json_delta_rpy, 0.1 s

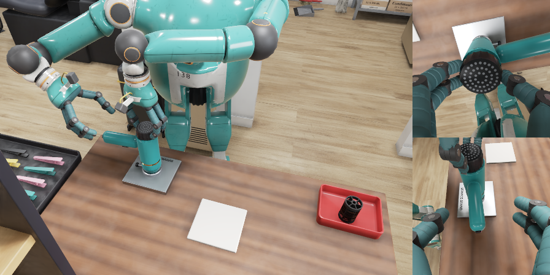R 409 -261 195, 24 72 -65, 95 -32 0, 85, tips 0 -52 145, 12 50 146, -12 51 146. L 428 -136 187, 0 1 -100, -53 -85 -1, 45, tips 0 32 145, 12 -30 147, -12 -30 146. Base. Camera 1079 7 763, -73 2 -69, 2 100 1

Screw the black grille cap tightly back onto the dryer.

{"left": {"position": {"x": 0.0, "y": -0.2, "z": -0.5}, "rotation": {"roll": -0.1, "pitch": 0.0, "yaw": -7.8}, "grip": 0.24}}
